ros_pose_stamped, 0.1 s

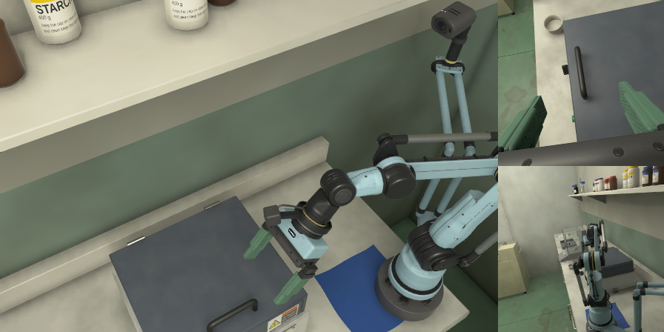R 323 209 317, 43 44 -79, 71 -70 0, 94. Camera 257 607 1066, 16 -64 -75, -97 -25 0
pose: {position: {x: 0.3225, y: 0.2091, z: 0.3175}, orientation: {x: -0.872, y: -0.365, z: -0.301, w: 0.124}}
gripper: {position: 0.0940}

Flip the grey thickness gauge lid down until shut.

pose: {position: {x: 0.3160, y: 0.2023, z: 0.3404}, orientation: {x: -0.872, y: -0.365, z: -0.302, w: 0.125}}
